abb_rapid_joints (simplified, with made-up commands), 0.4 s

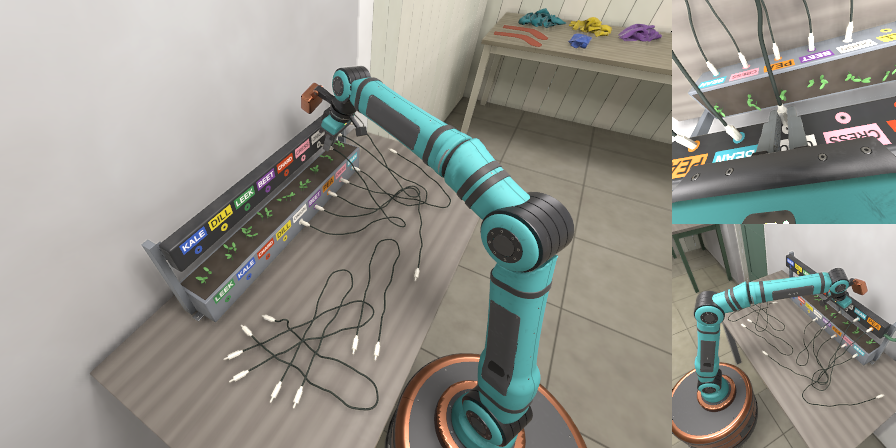R joints 8 11 76 9 74 -26, 835 -81 238, 34 10 -93, -29 96 0, 11. Camera 128 497 833, 53 -45 -72, -66 -75 -2
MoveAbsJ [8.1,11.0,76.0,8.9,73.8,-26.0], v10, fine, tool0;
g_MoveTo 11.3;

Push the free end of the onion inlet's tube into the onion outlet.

MoveAbsJ [7.6,12.4,74.4,8.6,74.0,-25.3], v40, fine, tool0;
g_MoveTo 0.4;
